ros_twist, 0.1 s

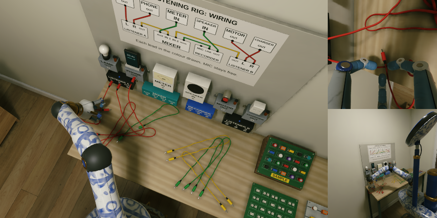R 550 363 46, 50 -26 -83, -72 40 -56, 27, tips 0 -22 133, 18 11 132, -19 11 133. Base. Camera 199 -103 1282, 35 13 -93, 38 -92 1

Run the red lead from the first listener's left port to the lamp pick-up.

twist: {linear: {x: 0.000, y: 0.001, z: -0.007}, angular: {x: -0.02, y: 0.00, z: -0.08}}
gripper: {position: 0.027}
thumb: {thumb_x: 0.000, thumb_y: 0.000, thumb_z: 0.000}
index: {index_x: 0.000, index_y: 0.000, index_z: 0.000}
middle: {middle_x: 0.000, middle_y: 0.000, middle_z: 0.000}
cmd_vel: {linear: {x: 0.000, y: 0.000}, angular: {z: 0.00}}
